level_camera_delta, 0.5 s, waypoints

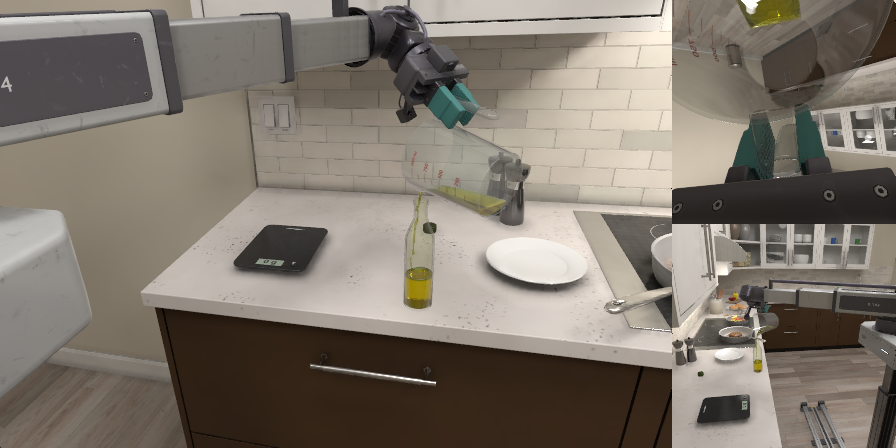R 178 152 722, 48 59 -65, 81 0 59, 22. Base. Camera 529, -2 41 91, 100 4 0

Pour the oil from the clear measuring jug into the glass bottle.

R500508500500500500478 B500500500
